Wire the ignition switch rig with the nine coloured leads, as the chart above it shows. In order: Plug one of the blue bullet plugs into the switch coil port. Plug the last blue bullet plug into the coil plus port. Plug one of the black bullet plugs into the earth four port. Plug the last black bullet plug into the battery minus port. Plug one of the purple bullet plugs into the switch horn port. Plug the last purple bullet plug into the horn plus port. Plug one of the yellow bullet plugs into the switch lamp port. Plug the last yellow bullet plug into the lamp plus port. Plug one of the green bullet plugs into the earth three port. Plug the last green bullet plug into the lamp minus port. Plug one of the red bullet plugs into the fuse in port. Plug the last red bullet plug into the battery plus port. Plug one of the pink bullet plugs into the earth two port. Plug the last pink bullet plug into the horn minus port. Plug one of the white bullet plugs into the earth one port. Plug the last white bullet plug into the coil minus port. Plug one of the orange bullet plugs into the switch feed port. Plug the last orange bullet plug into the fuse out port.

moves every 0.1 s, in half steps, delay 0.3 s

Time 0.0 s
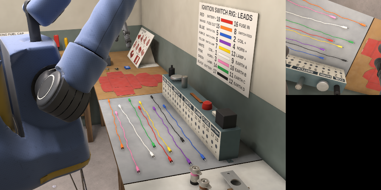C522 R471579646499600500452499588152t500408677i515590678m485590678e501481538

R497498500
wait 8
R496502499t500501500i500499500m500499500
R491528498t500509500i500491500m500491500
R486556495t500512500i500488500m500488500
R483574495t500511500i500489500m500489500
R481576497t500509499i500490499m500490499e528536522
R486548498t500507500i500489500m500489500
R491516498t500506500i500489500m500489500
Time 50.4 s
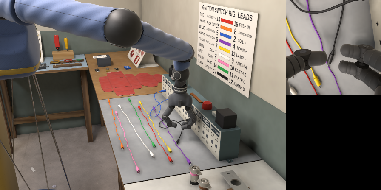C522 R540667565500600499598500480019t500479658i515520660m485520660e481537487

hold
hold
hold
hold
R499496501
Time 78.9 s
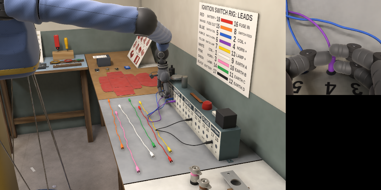C522 R532668667506600501480500598000t500486660i515503659m485511661e499544570

R497498500
hold
hold
hold
hold
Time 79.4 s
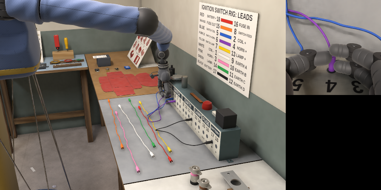C522 R532668667507600501480500598000t500486660i515503659m485512661e500544569

R501496501
R504496501
R510496504
R516496506e500496516
R517496505
R516496503
R509496502
R500496500
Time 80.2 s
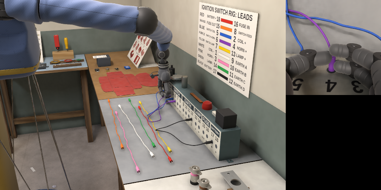C522 R532668667506600501479500598000t500486660i515503659m485511661e500544570

hold
R499496501
hold
hold
hold
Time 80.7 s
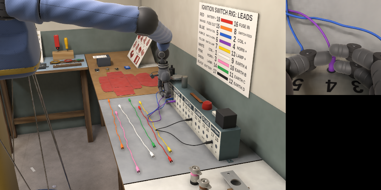C522 R532668667506600501480500598000t500486660i515503659m485511661e500543569

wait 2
Rt500518488i500489493m500486491
R500494500t500508493i500500497m500495495
R492476500500496500500t500497497i500512500m500504498
R477458499500488500500t500493499i500513500m500508499
R452460497499466501500t500492499i500515500m500508499
R432476496497444503500t500494501i500509501m500506501
R433488497497432503500t500498500e504476493
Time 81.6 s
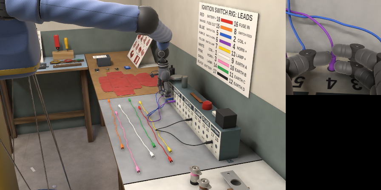C522 R532665667506600502478500597002t500486658i515509659m485512659e500542569

R442494502497428503500e503476500
R452498506499428504500e502480510
R456500507498428506500e501484514
R461502508496428504500e500484521
R461504508496428502500e500482524
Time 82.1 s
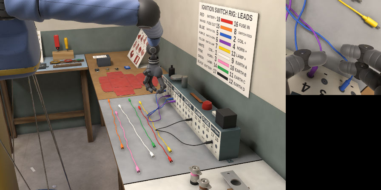C522 R516661667504600503430501571019t500478658i515520660m485520660e501535565

R461508508497428500500e500482527
R454514510497430503500
R447528509496436502500
R445542507497448500500
R452544506499466501500
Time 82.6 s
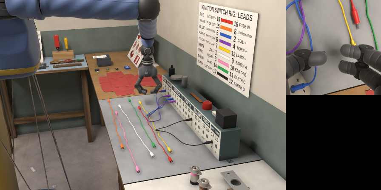C522 R506663668501600501401500513019t500479658i515520660m485520660e501529570

R466534502500482500500
R482518502
R490506502
hold
hold
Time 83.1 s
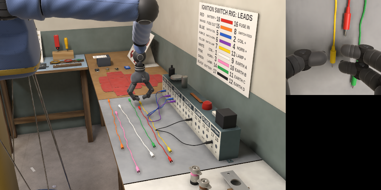C522 R495673670500600500402500478019t500479658i515520660m485520660e501532576

R501514501
R503530500
R501536499e496520510
R500528500t500505500i500496500m500496500e496516510
R499514501500500500500t500506500i500495500m500495500e498514506
R497504500m500495500
